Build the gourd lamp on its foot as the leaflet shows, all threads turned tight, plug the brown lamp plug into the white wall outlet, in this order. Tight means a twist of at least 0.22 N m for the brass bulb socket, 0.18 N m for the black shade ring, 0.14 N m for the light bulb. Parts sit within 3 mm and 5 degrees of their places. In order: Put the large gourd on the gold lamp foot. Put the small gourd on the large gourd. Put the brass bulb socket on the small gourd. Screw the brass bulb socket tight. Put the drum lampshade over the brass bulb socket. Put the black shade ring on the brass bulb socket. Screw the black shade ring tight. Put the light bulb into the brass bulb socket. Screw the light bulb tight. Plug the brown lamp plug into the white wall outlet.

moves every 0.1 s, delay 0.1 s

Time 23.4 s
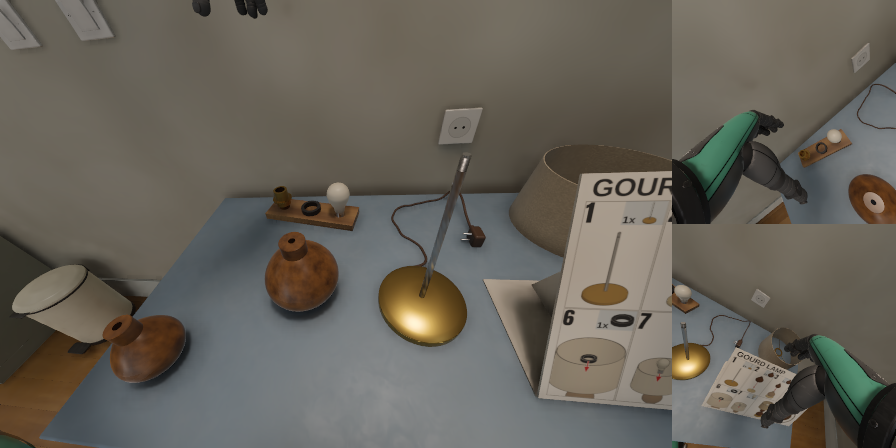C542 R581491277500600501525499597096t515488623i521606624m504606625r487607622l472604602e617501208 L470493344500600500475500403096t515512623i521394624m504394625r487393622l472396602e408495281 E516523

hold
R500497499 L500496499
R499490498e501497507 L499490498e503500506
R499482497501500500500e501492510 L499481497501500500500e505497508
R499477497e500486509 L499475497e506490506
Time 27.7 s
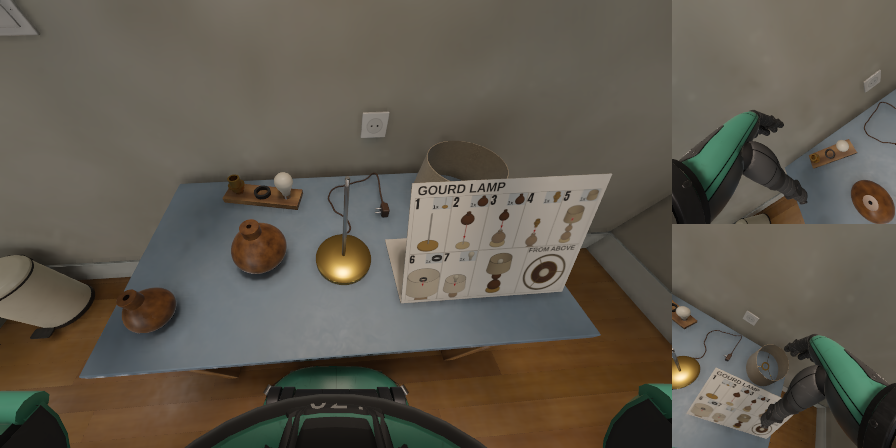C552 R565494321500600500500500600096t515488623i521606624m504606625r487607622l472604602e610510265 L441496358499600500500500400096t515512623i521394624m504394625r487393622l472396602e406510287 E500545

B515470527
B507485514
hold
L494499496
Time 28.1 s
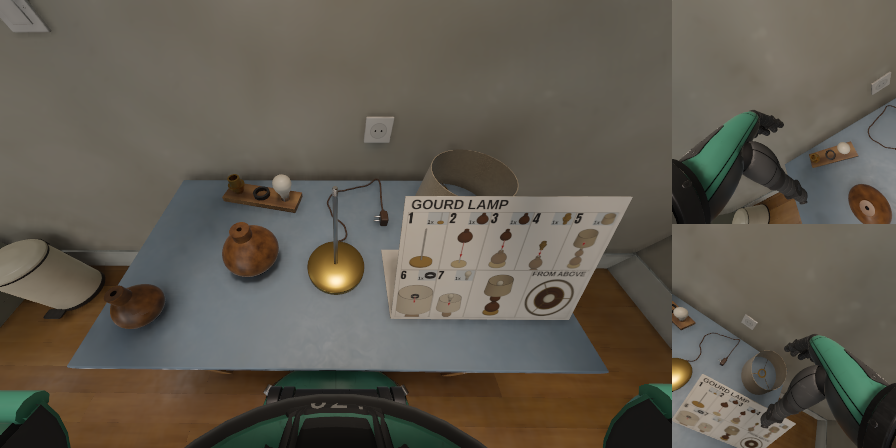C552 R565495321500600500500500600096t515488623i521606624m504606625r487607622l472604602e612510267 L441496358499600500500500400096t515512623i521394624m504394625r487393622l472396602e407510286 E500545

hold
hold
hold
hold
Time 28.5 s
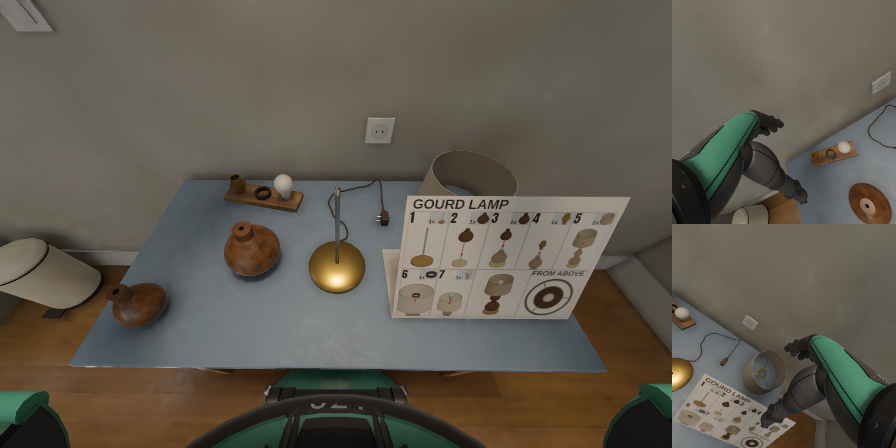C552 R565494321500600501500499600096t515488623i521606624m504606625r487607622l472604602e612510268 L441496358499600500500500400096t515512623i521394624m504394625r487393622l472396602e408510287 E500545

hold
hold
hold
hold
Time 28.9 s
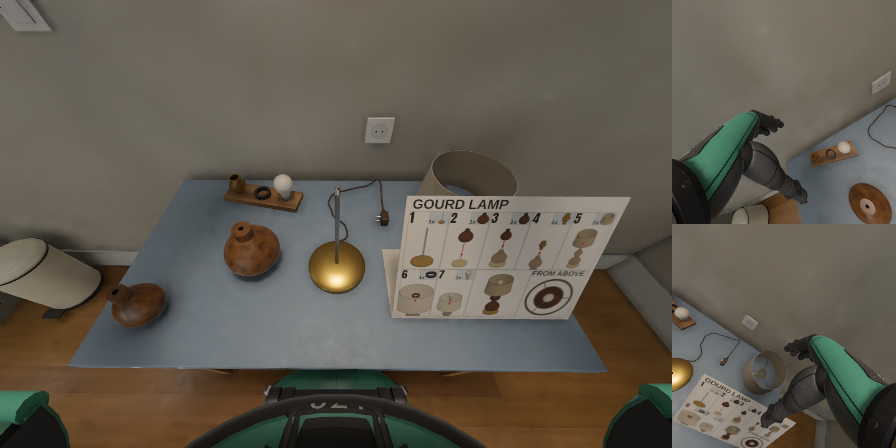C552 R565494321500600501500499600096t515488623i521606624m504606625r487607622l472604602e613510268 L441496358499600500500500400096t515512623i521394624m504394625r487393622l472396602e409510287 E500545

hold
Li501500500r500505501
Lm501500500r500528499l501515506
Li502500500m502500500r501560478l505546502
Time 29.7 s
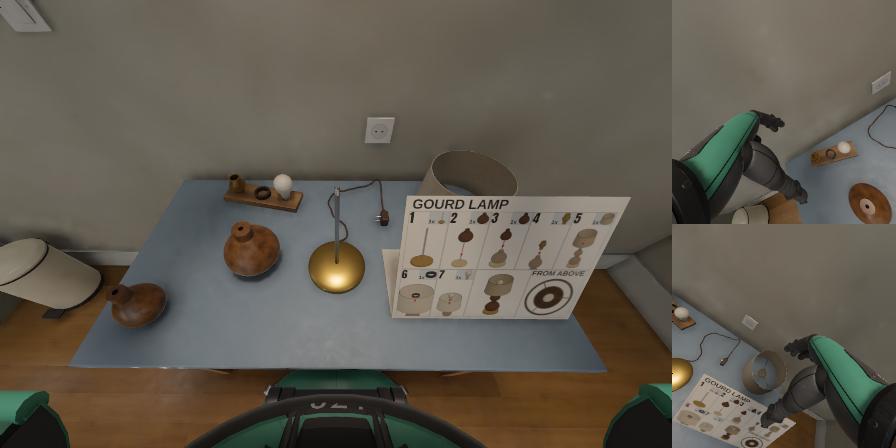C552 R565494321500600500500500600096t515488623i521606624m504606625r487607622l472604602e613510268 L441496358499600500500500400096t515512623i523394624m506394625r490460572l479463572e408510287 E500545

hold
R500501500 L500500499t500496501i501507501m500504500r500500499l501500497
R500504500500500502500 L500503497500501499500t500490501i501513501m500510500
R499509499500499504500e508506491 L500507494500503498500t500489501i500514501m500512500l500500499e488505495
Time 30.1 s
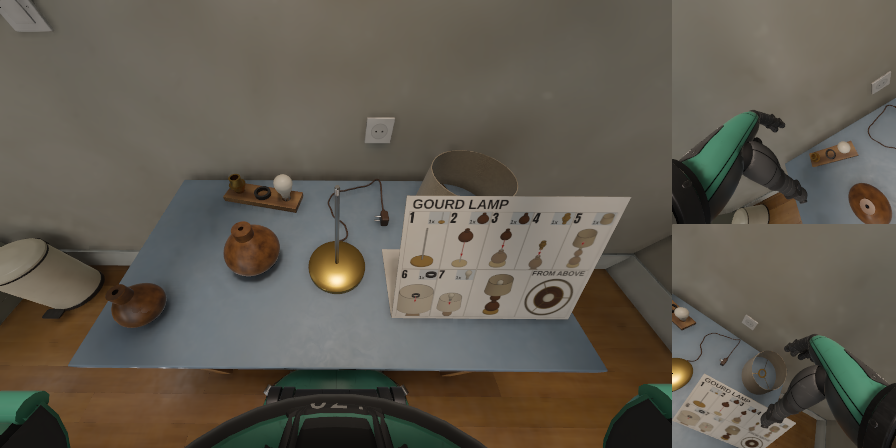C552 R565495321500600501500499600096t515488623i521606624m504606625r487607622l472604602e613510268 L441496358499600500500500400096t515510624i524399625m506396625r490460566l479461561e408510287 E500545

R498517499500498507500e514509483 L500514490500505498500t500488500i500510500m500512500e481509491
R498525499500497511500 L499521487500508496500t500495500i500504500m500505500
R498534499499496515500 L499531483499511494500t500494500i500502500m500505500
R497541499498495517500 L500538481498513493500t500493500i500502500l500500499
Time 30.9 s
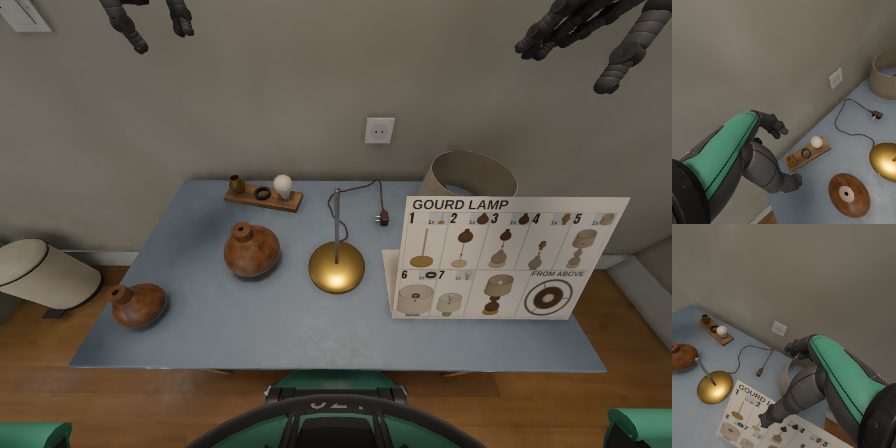C552 R561521321463593495488500599096t515488623i521606624m504606625r487607622l472604602e626525248 L441522346513599496472500404065t515492624i524413626m506411625r490460566l478461559e391529276 E500545

R499536499498497515500 L500547484496515492500i500499500
R500528500499497512500 L500547486496515493500
R501520501499498508500 L499548487496515493500
R501512500499499505500 L500549487496515493500
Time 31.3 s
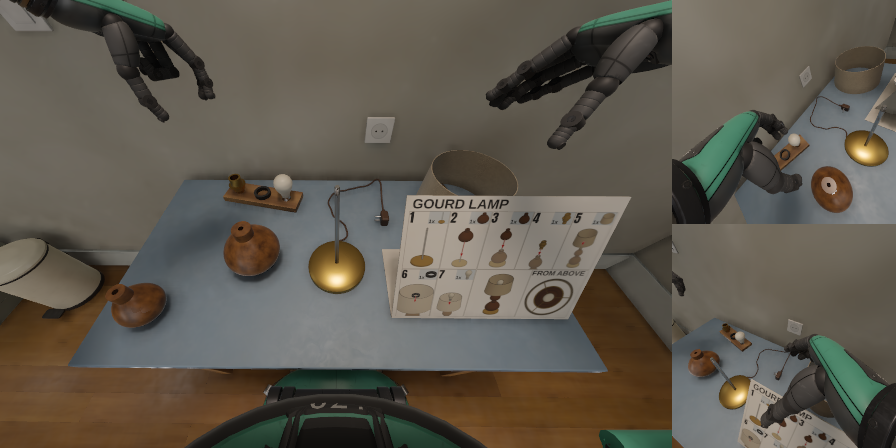C552 R560535321446583491483500599096t515488623i521606624m504606625r487607622l472604602e629528234 L442541339521597488452500412066t515494624i524412626m506412625r490460566l479461559e382539264 E500545

R500505500 L500549488496514493500
L500549489495514494500
L500549491495514495500
L501549492495515495500
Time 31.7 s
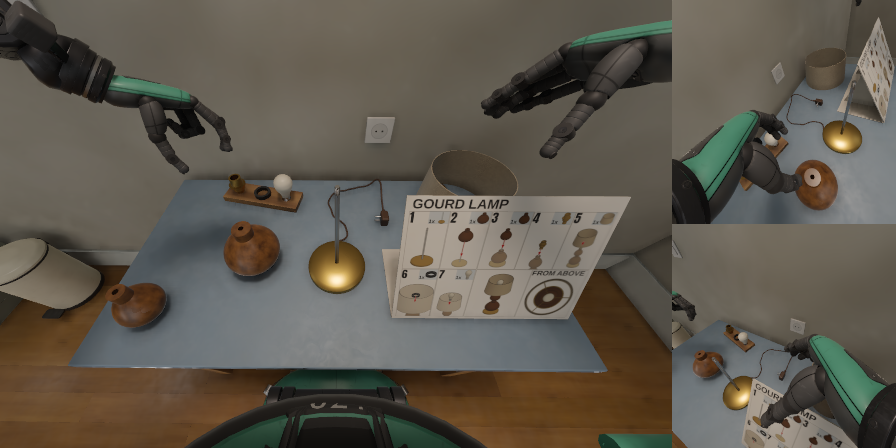C552 R560537321443582490483500598096t515488623i521606624m504606625r487607622l472604602e629528232 L442562333526594477435500424066t515494624i524412626m506412625r490460566l479461559e379545256 E500545

L501549494495515495500
L501548494495514495500
L501546495495512496500
L501542496495511497500
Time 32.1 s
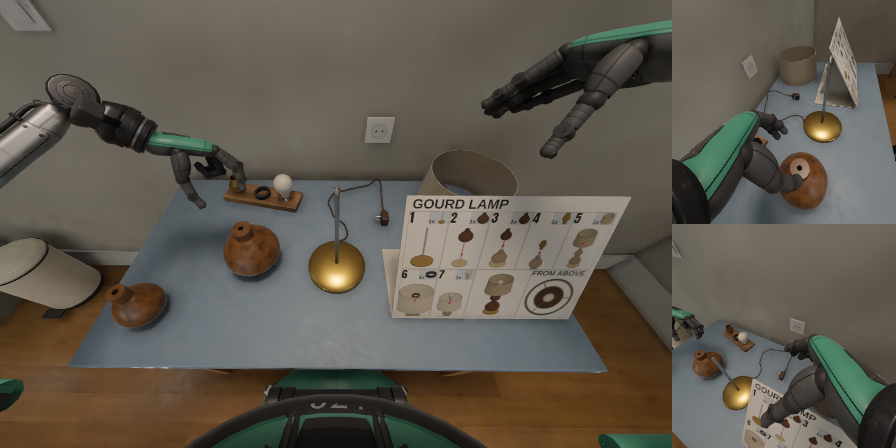C552 R560537321443582490483500599096t515488623i521606624m504606625r487607622l472604602e629528231 L442582330527590465420500439066t515494624i524412626m506412625r490460566l479461559e381552256 E500545

L501535497496509498500
L501526498497507498500
L501517499
L501510499499502500500
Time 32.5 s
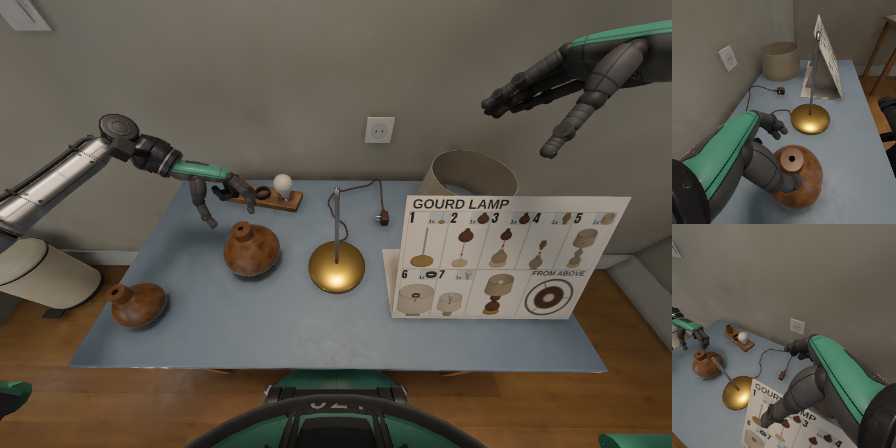C552 R560537321443582490483500599096t515488623i521606624m504606625r487607622l472604602e629528231 L443595329525587457414500450066t515494624i524412626m506412625r490460566l479461559e385559259 E500545

hold
L500501500
hold
hold
L500502499t500495500i500504500m500504500
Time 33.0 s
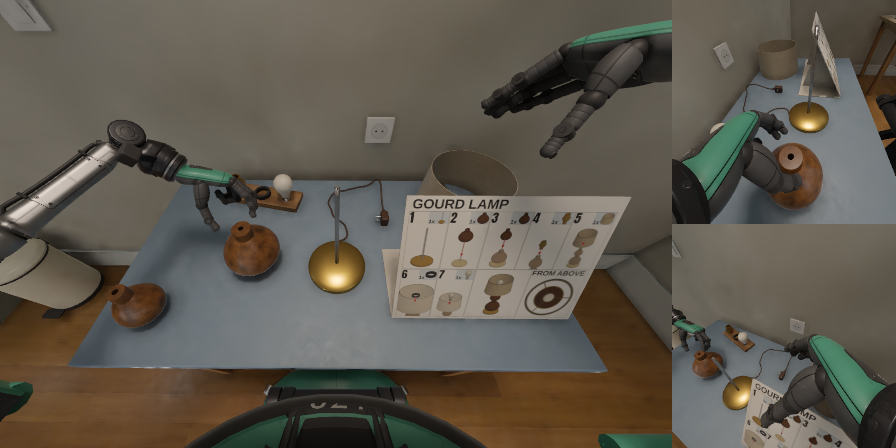C552 R560537321443582490483500599096t515488623i521606624m504606625r487607622l472604602e629528231 L443597329525586456413500450066t515494624i524412626m506412625r490460566l479461559e386560260 E500545

L501505499m500505500
L501511498t500495500i500504500m500505500
L501515498501499500500t500495500i500505500m500505500
L501517498m501505500
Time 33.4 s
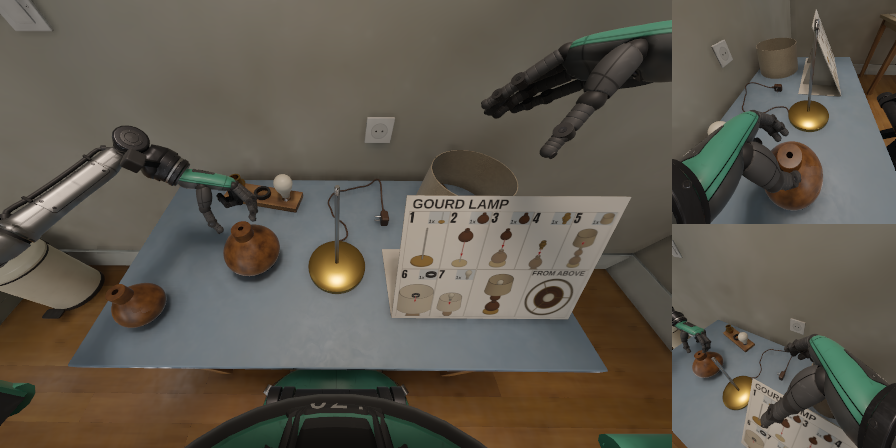C552 R560537321443582490483500598096t515488623i521606624m504606625r487607622l472604602e629528232 L443601328525587456413500450056t515489624i524416626m506418625r490460566l479461559e386561259 E500545

L501516499t500496500i500505500m501505500
L501511499t500496500i500505500m500505500
L500506500t500496500i500505500m500505500
L500502500t500496500i500506500m500501500
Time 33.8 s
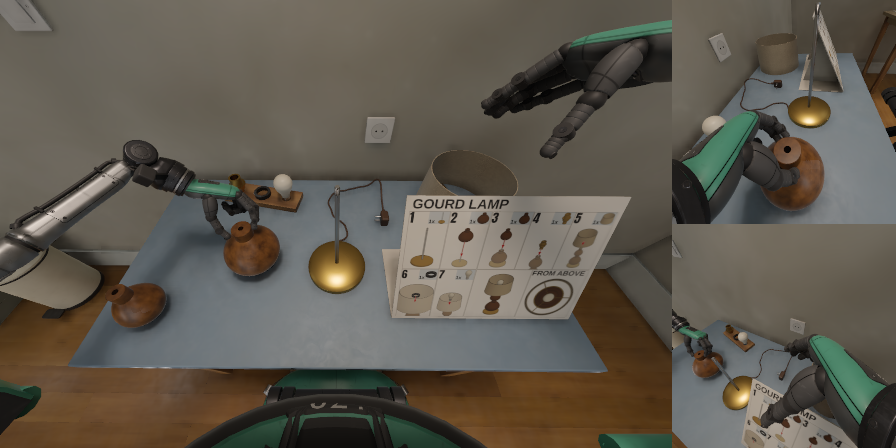C552 R560537321443582490483500599096t515488623i521606624m504606625r487607622l472604602e629528231 L444606328525587457414500450046t515484624i524422626m506423625r490460566l479461559e387563258 E500545

Lt500496500i500500499
Lt499496500i500499500m500499500
Lt500495499i499504499m500503499
Lt501482496i499513498m499511497r500499498l500500498
Lt503470491i498519496m499517495r500500497
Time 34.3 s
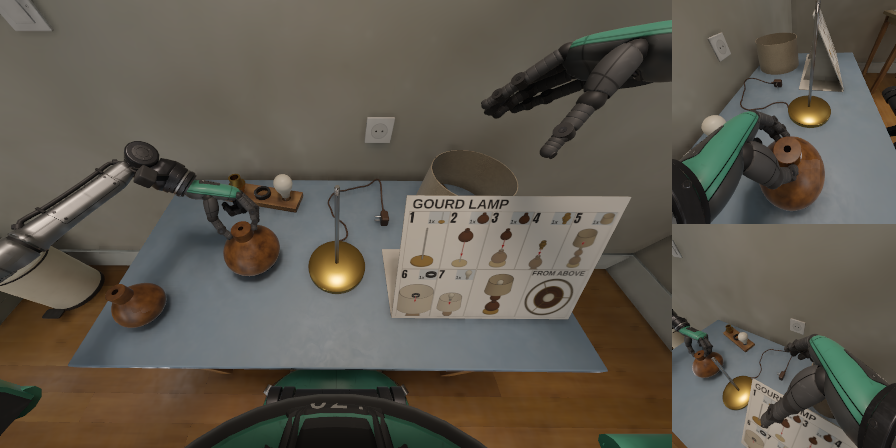C552 R560537321443582490483500599096t515488623i521606624m504606625r487607622l472604602e629528232 L444607328525587457414500450040t515479624i524424625m507424625r490460566l479461559e387563258 E500545

Lt503466488i498520495m499518494r500500497l501500497
Lt503465487i498520495m500518494r500500497
Lt502472492i498516497m500515496r500500497l501499497
Lt502476493i498514497m500513496r500500497
Lr500500497l500500498
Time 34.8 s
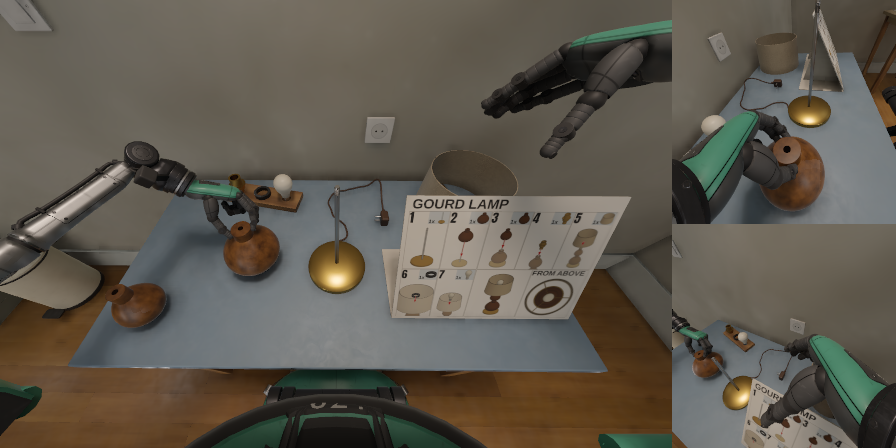C552 R560537321443582490483500599096t515488623i521606624m504606625r487607622l472604602e629528231 L444607328525587457414500450037t515478624i524426625m506426625r490460562l479461556e387563258 E500545

Lr500499497l500500498
hold
hold
L499498500r500499498l500499499
L500495500
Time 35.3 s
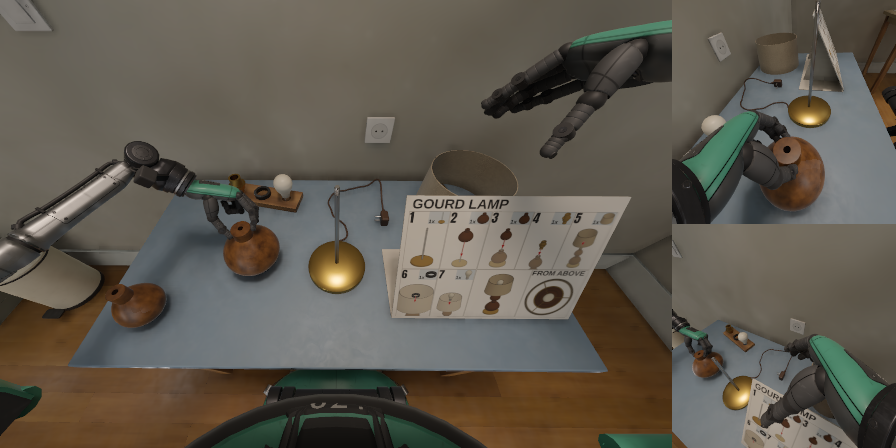C552 R560537321443582490483500599096t515488623i521606624m504606625r487607622l472604602e629528231 L444607328525587457414500450037t515478624i524426625m506426625r490459558l479460553e387563258 E500545

L500488500
L501480500t503472492i498516497m500515496r499499499l500499499
L503470500t504468490i498518496m500516495
L505461499t505465487i498520495m500518494r500499499
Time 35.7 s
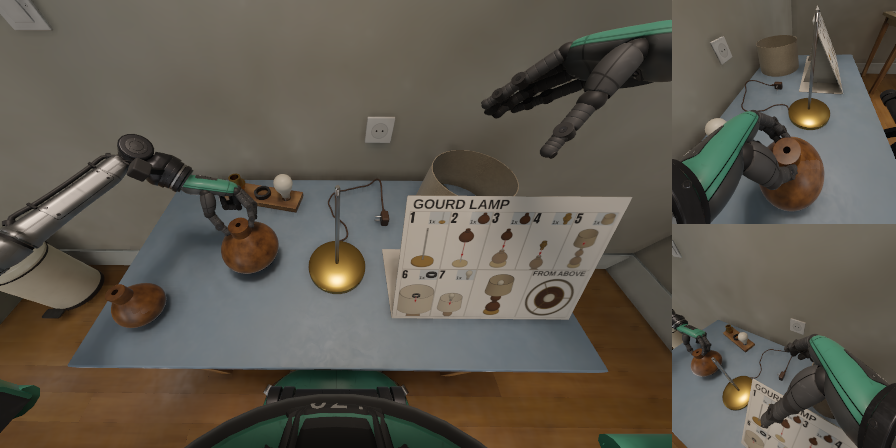C552 R560537321443582490483500599096t515488623i521606624m504606625r487607622l472604602e629528231 L444602328525587457414500450037t514479624i524426625m506426625r490458556l478459551e386562258 E500545

L508454499r500499499
L510451499e499488508
L513450499e500487510
L516451498e502488512
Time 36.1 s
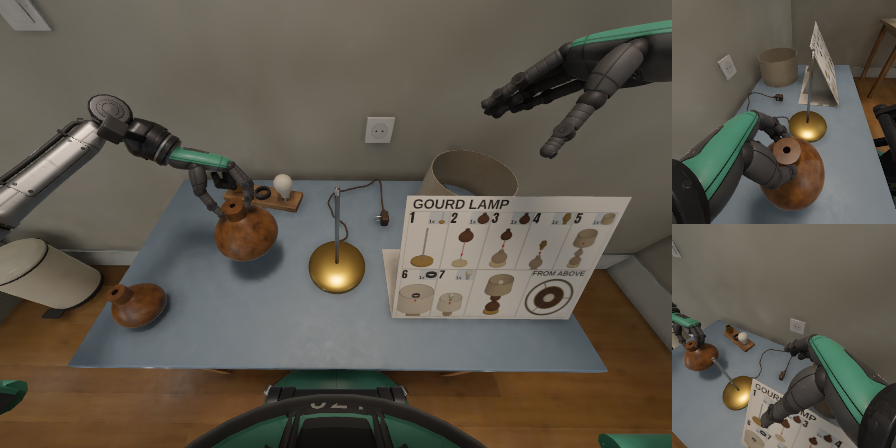C552 R560537321443582490483500598096t515488623i521606624m504606625r487607622l472604602e629528231 L447584327525587457414500450037t514478624i524426625m506426625r490457556l478458551e385558260 E500545

L520452498e505490514
L522452498499501499500e507490517
L524453497
L525455497
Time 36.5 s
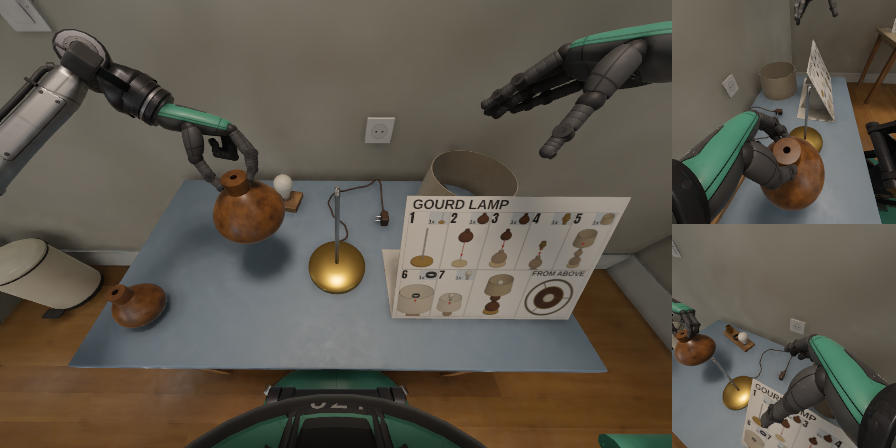C552 R560537321443582490483500598096t515488623i521606624m504606625r487607622l472604602e629528231 L455565327525587457413500450037t514478624i524426625m507426625r490457556l478458551e387553266 E500545

L528455497
L529456497
L531458496
L532460496
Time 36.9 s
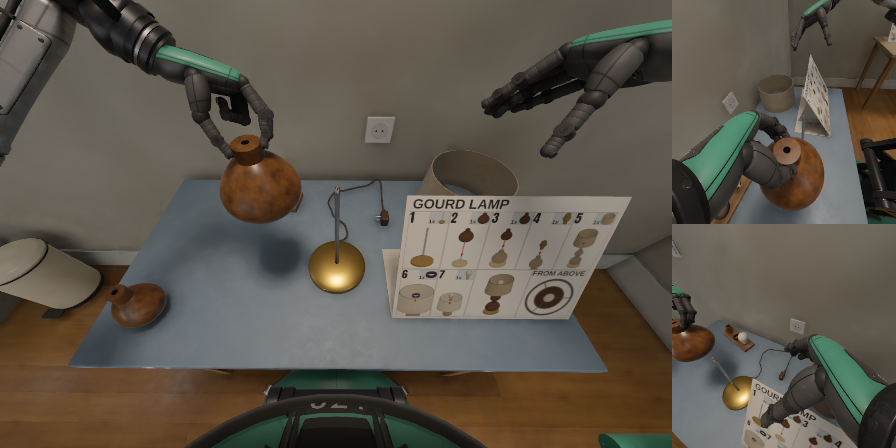C552 R560537321443582490483500598096t515488623i521606624m504606625r487607622l472604602e629528231 L467547325525587456413500450037t514478624i524426625m507426625r490457556l478458551e392549275 E500545

L534461496
L535463496t506465488m499518494
L537466496
L537471496
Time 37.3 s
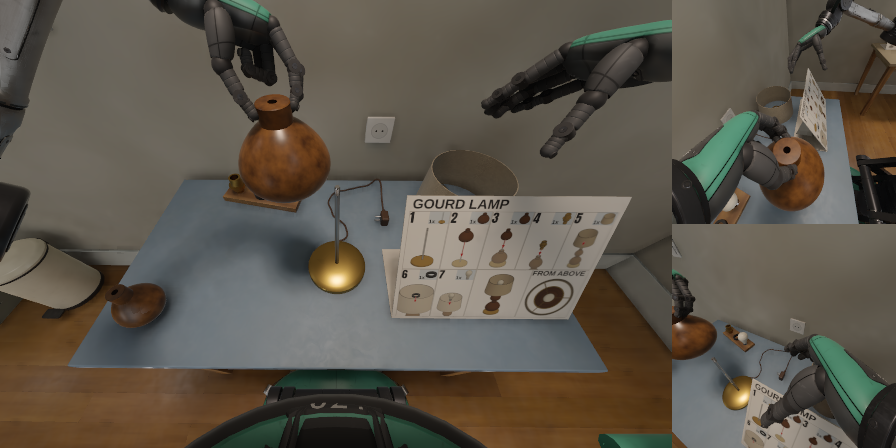C552 R560537321443582490483500598096t515488623i521606624m504606625r487607622l472604602e629528231 L481532324525586456413500451037t515478624i524426625m506426625r490457556l478458551e401543284 E500545

L535479496e520486514
L531488496e516490510
L524495497
L517500498
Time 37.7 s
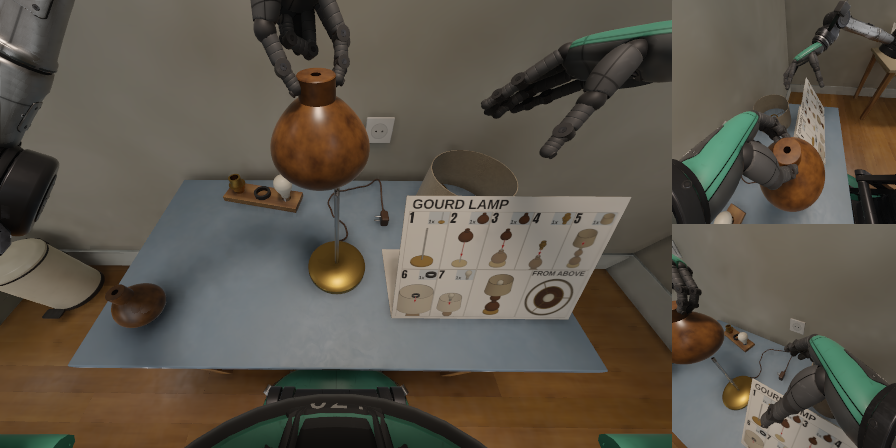C552 R560537321443582490483500598096t515488623i521606624m504606625r487607622l472604602e629528231 L495525322525586456413500451037t516479624i524426625m506427625r490457556l478458551e410537291 E500545

L510503499
L505503499
L502501499
L500499499
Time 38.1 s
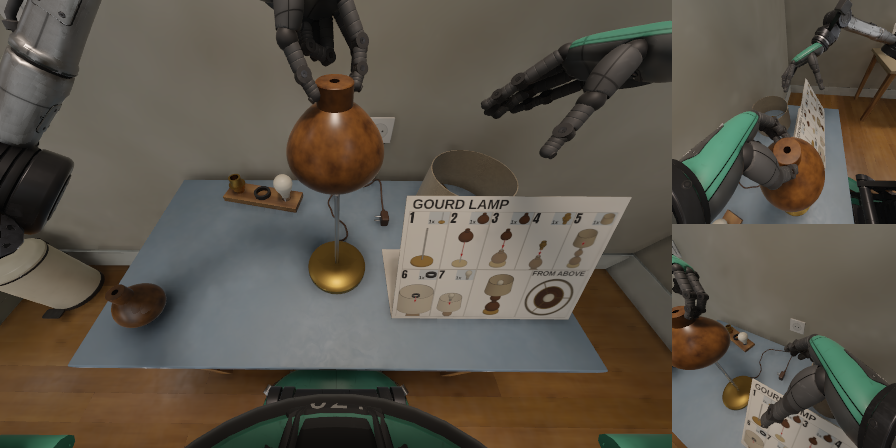C552 R560537321443582490483500598096t515488623i521606624m504606625r487607622l472604602e629528231 L500527322525586456413500450037t516479624i524426625m506427625r490457556l478458551e412538292 E500545

hold
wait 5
L499497499
hold
hold
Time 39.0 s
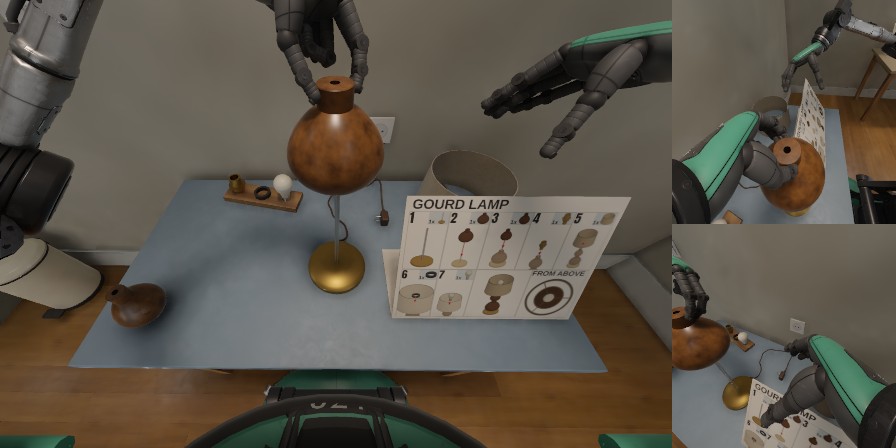C552 R560537321443582490483500599096t515488623i521606624m504606625r487607622l472604602e629528231 L499527322525586456413500450037t516479624i524426625m506427625r490457556l478458551e412538292 E500545

hold
L501499500
L502501500
L502505500
L502507499
L501508499
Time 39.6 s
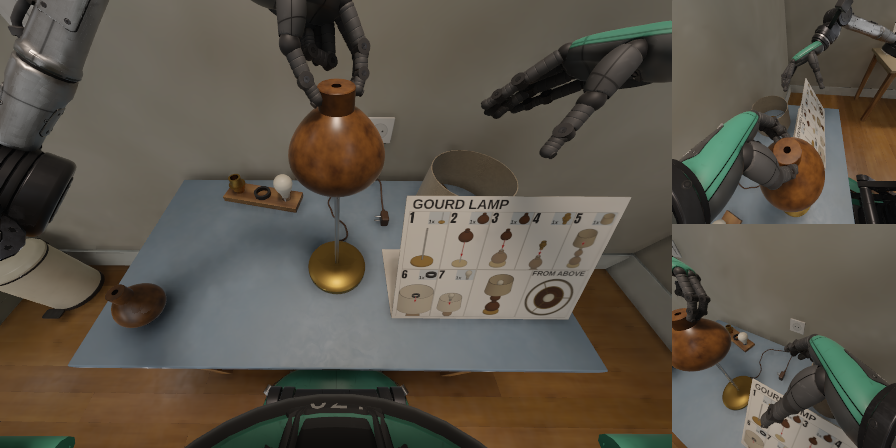C552 R560537321443582490483500599096t515488623i521606624m504606625r487607622l472604602e629528231 L500529322525586456413500450037t516479624i524426625m506427625r490457556l478458551e412539292 E500545

L500508500
L500506500
L500503499
L500500499
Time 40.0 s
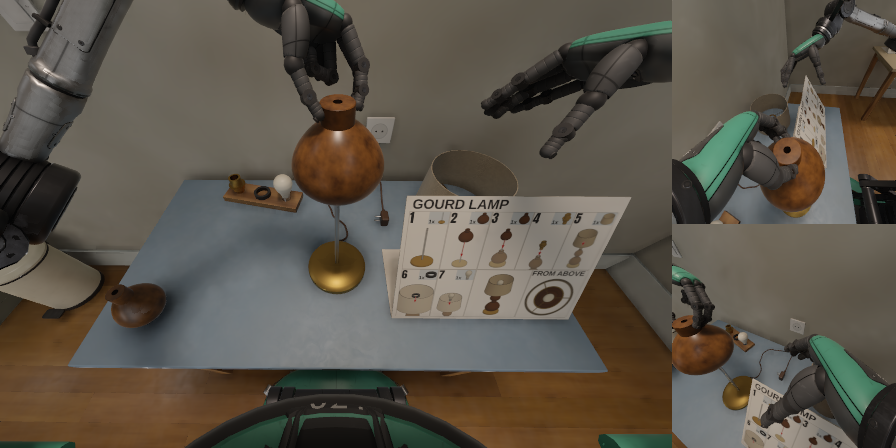C552 R560537321443582490483500599096t515488623i521606624m504606625r487607622l472604602e629528231 L500533322525586456413500450037t516479624i524426625m506427625r490457556l478458551e412541291 E500545

hold
hold
L499500500t503465487m500517494
L499503500
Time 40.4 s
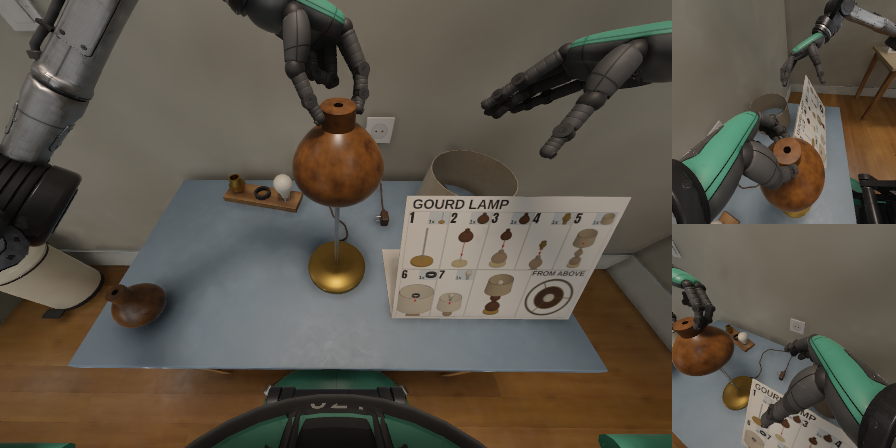C552 R560537321443582490483500598096t515488623i521606624m504606625r487607622l472604602e629528231 L500534322525586456413500450037t516479624i524426625m506427625r490457556l478458551e411542291 E500545

L499509499
L499515499
L499523499
L499529499
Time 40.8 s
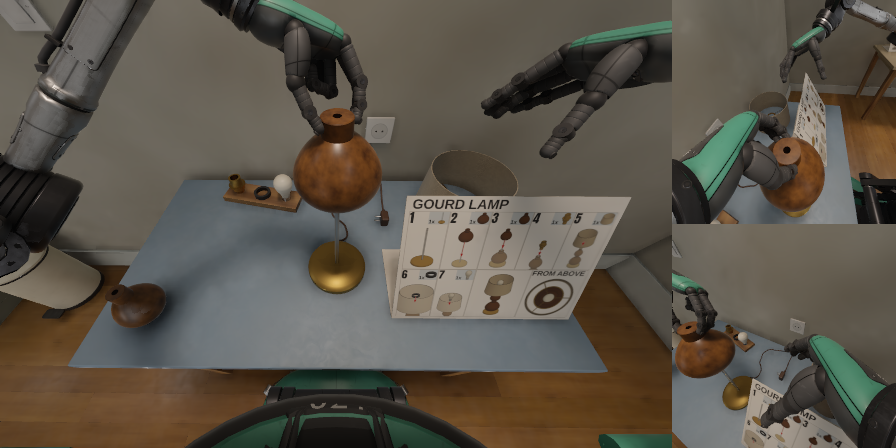C552 R560537321443582490483500598096t515488623i521606624m504606625r487607622l472604602e629528231 L500538322525586456413500450037t514478624i524426625m506426625r490457556l478458551e410544290 E500545

L500535499
L500538500e491516490
L500541500
L499541500
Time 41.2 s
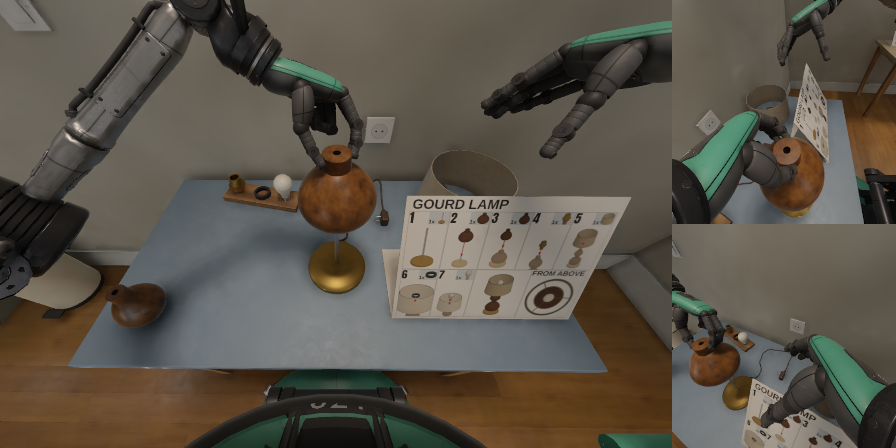C552 R560537321443582490483500599096t515488623i521606624m504606625r487607622l472604602e629528231 L500553322525586456413500450037t514478624i524426625m506426625r490457556l478458551e407551286 E500545

L499542499
L499542500
L499543500
L499542500t506465487i497520494
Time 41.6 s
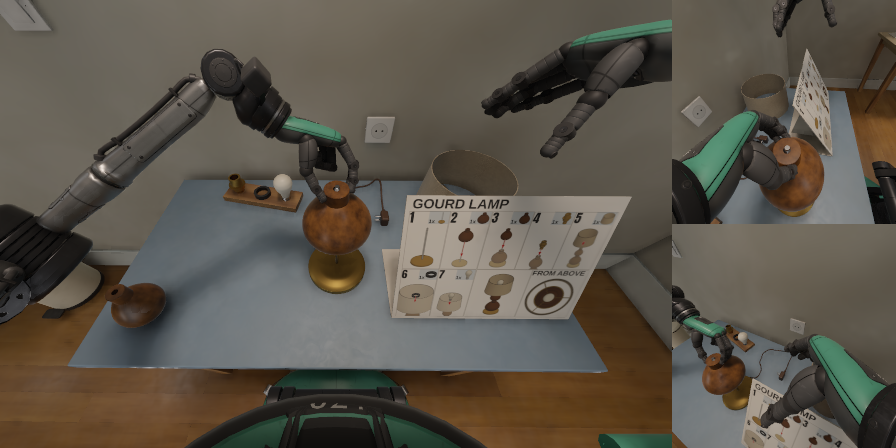C552 R560536321443582490483500599096t515488623i521606624m504606625r487607622l472604602e629528231 L500571322525586456413500450037t514478624i524426625m506426625r490457556l478458551e405559282 E500545

L499541500
L499538500
L499533500e500508493
L500527500e500506495
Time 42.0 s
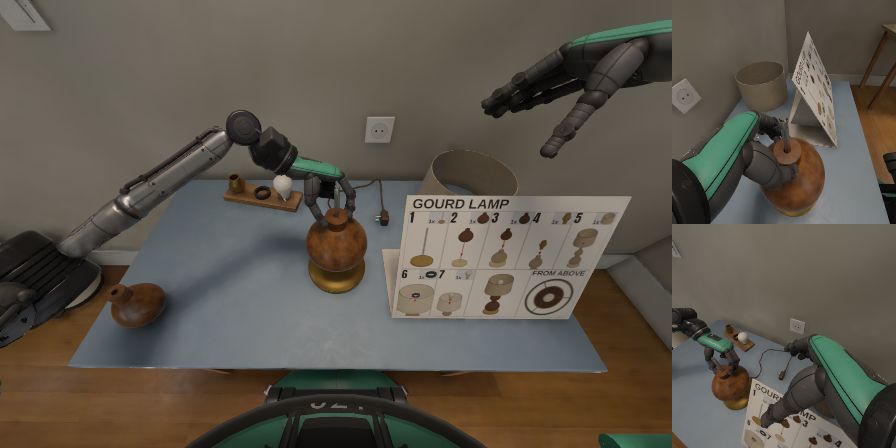C552 R560537321443582490483500599096t515488623i521606624m504606625r487607622l472604602e629528231 L500589322525586456413500450037t516479624i523426625m506427625r490457556l478458551e404566277 E500545

L499518500
L499512500
L500505500t503465488
L500502500
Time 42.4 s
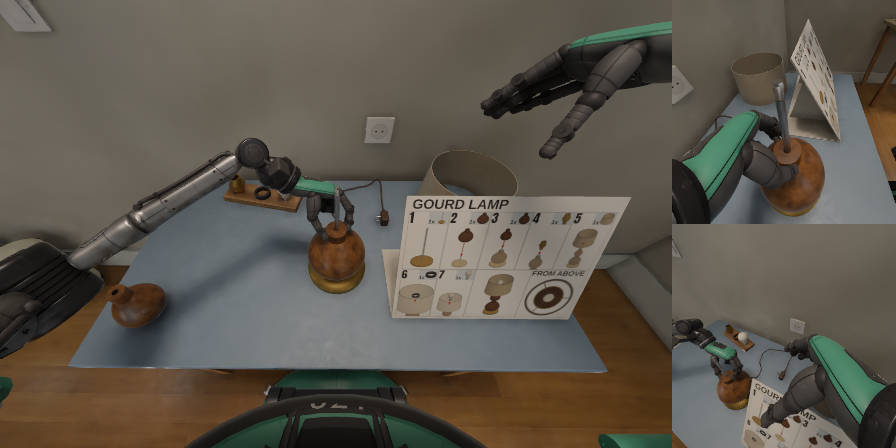C552 R560537321443582490483500598096t515488623i521606624m504606625r487607622l472604602e629528231 L500599322525586456413501450037t516479624i523426625m506427625r490457556l478458551e405569275 E500545

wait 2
L499500500t501481496i499510498m500508498
Lt500499500i500500501m500501500
Lt500501500i500499500m500499500
L498499502t500501500i500499500m500498500
